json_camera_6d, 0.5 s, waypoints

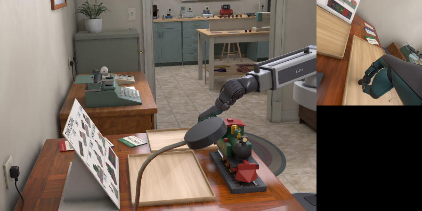R 211 123 1811, 4 96 26, -91 -7 40, 22, tips 15 28 122, 24 65 123, 7 65 123, -8 31 78, -18 32 70. Base. Camera 659, -3 -96 -26
{"arm": {"position": [0.211, 0.123, 1.811], "rotation": [-0.402, 0.255, -0.879, -0.915, -0.074, 0.397], "gripper": 0.022, "thumb": [0.015, 0.028, 0.122], "index": [0.024, 0.065, 0.123], "middle": [0.007, 0.065, 0.123], "ring": [-0.008, 0.031, 0.078], "little": [-0.018, 0.032, 0.070]}, "base": [0.000, 0.000, 0.000]}

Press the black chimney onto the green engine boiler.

{"arm": {"position": [0.211, 0.113, 1.809], "rotation": [-0.402, 0.255, -0.879, -0.915, -0.075, 0.397], "gripper": 0.004, "thumb": [0.018, 0.049, 0.114], "index": [0.023, 0.054, 0.120], "middle": [0.006, 0.054, 0.118], "ring": [-0.008, 0.030, 0.071], "little": [-0.016, 0.031, 0.063]}, "base": [0.000, 0.000, 0.000]}
